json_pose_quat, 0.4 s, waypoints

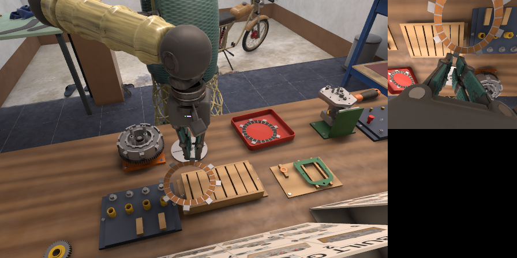R 878 -209 132, -4 2 -100, -37 -93 0, 11. Base. Camera 1266 -307 529, -73 19 -65, 29 96 -4
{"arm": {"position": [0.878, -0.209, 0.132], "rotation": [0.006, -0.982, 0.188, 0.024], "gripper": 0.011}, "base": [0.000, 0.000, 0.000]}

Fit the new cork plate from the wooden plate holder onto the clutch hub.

{"arm": {"position": [0.725, -0.247, 0.141], "rotation": [0.001, -0.937, 0.349, 0.002], "gripper": 0.000}}
